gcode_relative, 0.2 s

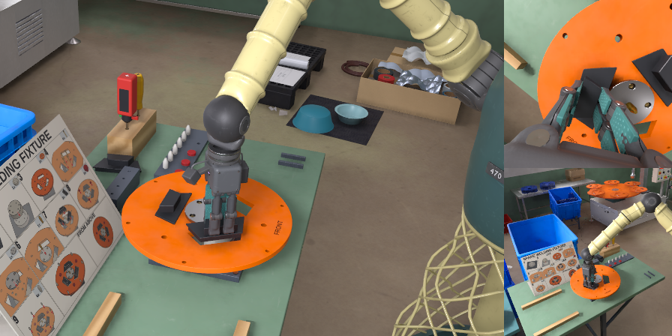R 801 -156 132, 0 0 -100, -18 -98 0, 30. Base. Camera 1308 813 911, -44 -74 -51, -88 46 9

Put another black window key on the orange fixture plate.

G91 G1 X0.4 Y-0.4 Z-3.1 A0.0 B0.0 C0.5 S0.0
